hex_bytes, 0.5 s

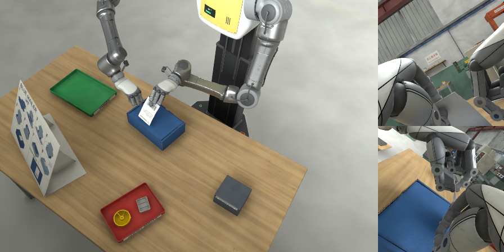R -199 1135 948, 20 96 -19, 71 -28 -65, 0, tips 18 43 122, 20 56 123, 7 47 74, -11 45 65. L -128 1084 898, -45 71 -55, 32 70 64, 0, tips 19 -44 122, 20 -55 123, 7 -49 68, -11 -47 60. Base. Camera 2052, 3 81 59, 100 -4 0

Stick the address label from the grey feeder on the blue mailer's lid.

7AC8FF81D800800800FFA8008008008008008008008008008008008007D699D85C85579078DFF7800800800800800800800800800800800800800800800
